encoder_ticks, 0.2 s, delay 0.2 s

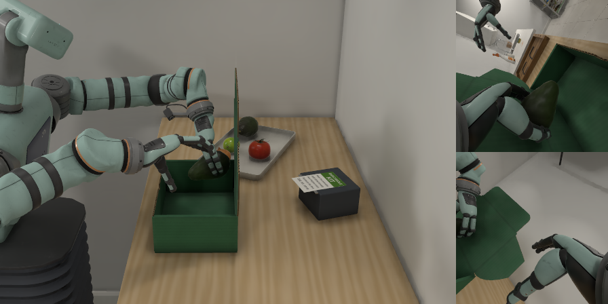R joints 13 104 21 131 71 -35 62, 502 -243 1120, 58 27 -76, 69 32 65, 81, tips 13 -10 103, 18 89 104, 3 90 105. L joints 88 45 -47 102 102 -80 9, 543 -3 1008, 33 -2 -95, -13 99 -7, 56, tips 13 -6 105, 17 -75 106, 3 -74 105. Torso joints 168. Base. Camera 571 -1232 1627, 0 90 -43, 100 0 0
2201,3227,2282,3542,2855,1651,2750,81,13,-10,103,18,89,104,3,90,105,3049,2559,1512,3211,3211,1132,2147,56,13,-6,105,17,-75,106,3,-74,105,168,0,0,2048

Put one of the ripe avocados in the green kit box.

2201,3227,2281,3542,2855,1651,2751,81,13,-10,103,18,89,104,3,90,105,3033,2556,1508,3215,3193,1143,2142,41,13,-18,105,18,-68,106,4,-70,104,168,0,0,2048
